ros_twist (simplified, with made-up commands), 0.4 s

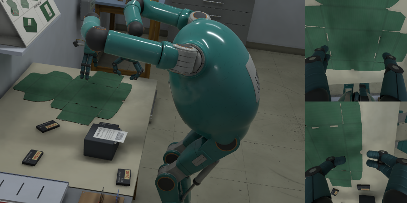R 356 14 108, 12 0 -99, -99 1 -12, 44, tips 0 -31 130, 12 30 130, -12 30 130. L 517 40 121, -1 0 -100, 1 -100 0, 126, tips 0 75 145, 12 -74 147, -12 -74 147. Base. Camera -104 1819 972, 15 -87 -46, -97 -23 11

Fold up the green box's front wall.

right_twist: {linear: {x: 0.000, y: -0.001, z: -0.082}, angular: {x: 0.00, y: 0.00, z: 0.00}}
right_gripper: {position: 0.045}
right_thumb: {thumb_x: 0.000, thumb_y: 0.000, thumb_z: 0.000}
right_index: {index_x: 0.000, index_y: 0.000, index_z: 0.000}
right_middle: {middle_x: 0.000, middle_y: 0.000, middle_z: 0.000}
left_twist: {linear: {x: -0.001, y: 0.000, z: -0.080}, angular: {x: 0.00, y: 0.00, z: 0.00}}
left_gripper: {position: 0.126}
left_thumb: {thumb_x: 0.000, thumb_y: 0.000, thumb_z: 0.000}
left_index: {index_x: 0.000, index_y: 0.000, index_z: 0.000}
left_middle: {middle_x: 0.000, middle_y: 0.000, middle_z: 0.000}
cmd_vel: {linear: {x: 0.000, y: 0.000}, angular: {z: 0.000}}
